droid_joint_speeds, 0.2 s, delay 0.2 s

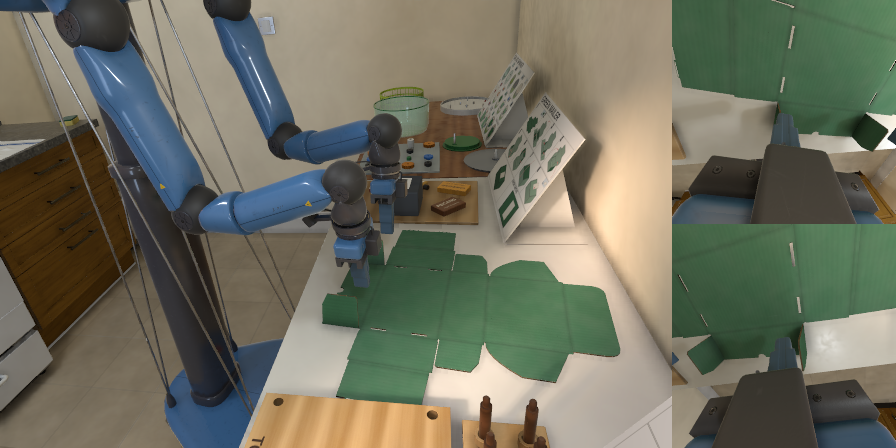R joints -1 11 98 9 -108 3, 496 -176 904, 0 15 -99, 1 -99 -15, 0. L joints -20 14 93 8 -104 24, 494 33 904, 1 -15 -99, 3 -99 15, 0. Torso joints 742. Base. Camera 753 -875 1426, -35 81 -47, 94 33 -11

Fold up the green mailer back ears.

[0.20, 0.49, -0.80, -0.26, 0.34, -0.34, 1.00, 0.28, 0.44, -0.73, -0.21, 0.22, -0.35, 1.00, 0.000, 0.000, 0.000, 0.00]
